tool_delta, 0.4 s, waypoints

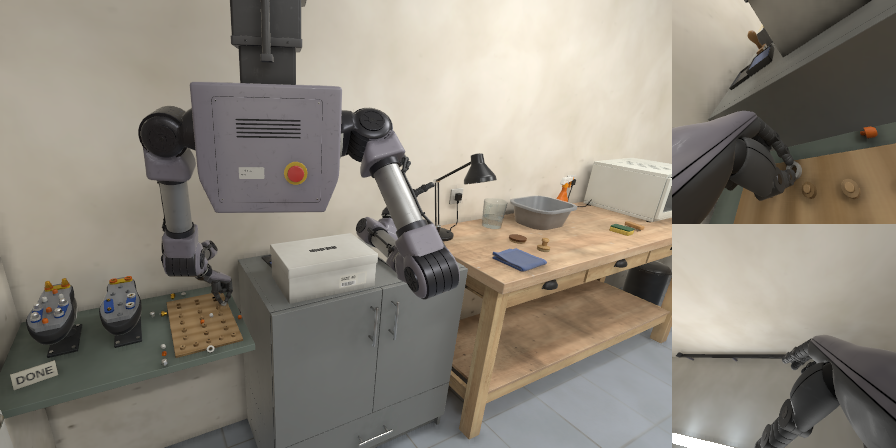R 253 246 1138, 72 -68 11, -50 -41 76, 96, tips 15 -12 123, 26 105 124, 5 106 125, -16 106 122, -40 102 103. L -405 785 1278, 0 100 1, -62 1 -78, 0, tips 15 -37 123, 21 -57 124, 5 -43 68, -11 -40 60, -27 -37 55. Base. Camera 813, 1 34 94, 100 -3 0

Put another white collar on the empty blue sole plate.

R500500500 L501501489500500499500t501491497i499508497m500499496r500498497l500499498
